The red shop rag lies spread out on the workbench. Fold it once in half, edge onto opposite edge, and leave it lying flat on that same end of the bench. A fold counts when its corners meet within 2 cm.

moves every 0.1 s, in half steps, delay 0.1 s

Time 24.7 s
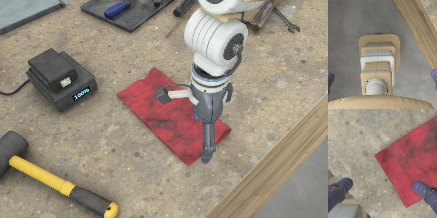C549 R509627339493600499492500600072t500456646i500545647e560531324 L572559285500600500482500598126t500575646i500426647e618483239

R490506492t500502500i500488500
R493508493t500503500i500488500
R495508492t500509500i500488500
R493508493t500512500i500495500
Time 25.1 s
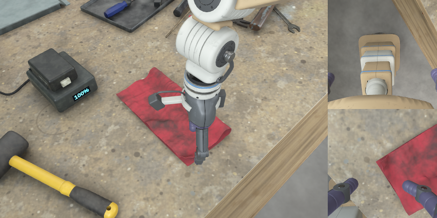C549 R506629338493600499492500600056t500460646i500532647e559533325 L572559285500600500482500598126t500575646i500426647e618483239

R493510493t500512500i500495500
R496512493t500502499i500495499
R497510495t500504498i500488497
R497510495t500503499i500497499
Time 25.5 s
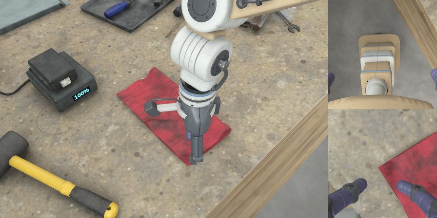C549 R505632337493600499492501600038t500471646i500525646e558536327 L572559285500600500482500598126t500575646i500426647e618483239

R498512494t500509499i500494499
R500512496t500502501i500505502
R501512497
R501512497i500505501
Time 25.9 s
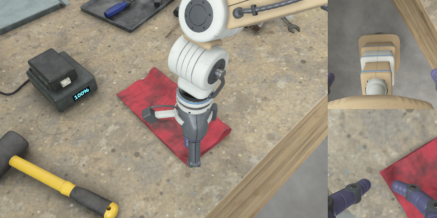C549 R504635336493600499492501600029t500476645i500521646e557539328 L572559285500600500482500598126t500575646i500426647e618483239

R501512497
R501512497
R504512491
R505510485
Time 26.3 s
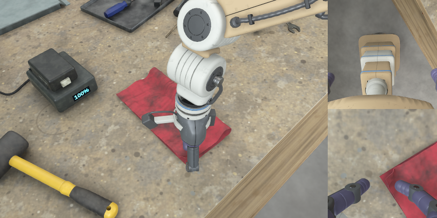C549 R503639335493600499492501600034t500475646i500525647e557542328 L572559285500600500482500598126t500575646i500426647e618483239

R505510482e500524496
R505510482
R505512485
R503510486
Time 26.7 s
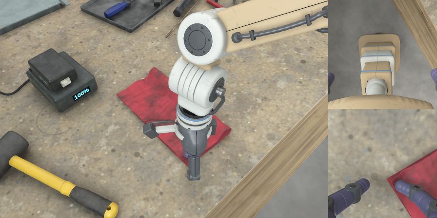C549 R503642332493600499492500600034t500475646i500525646e557545327 L572559285500600500482500598126t500575646i500426647e618483239

hold
R504498495
hold
R503498498e497492511
